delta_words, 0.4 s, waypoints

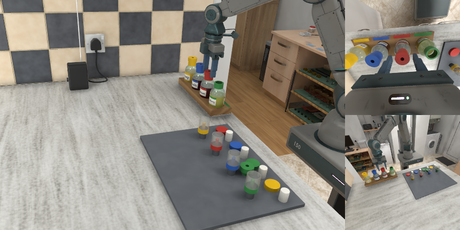R 172 461 1239, -1 100 1, 34 1 -94, 57. Camera 603, 3 47 88, 100 -6 0

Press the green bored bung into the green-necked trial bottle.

R up 20 tipaway 0
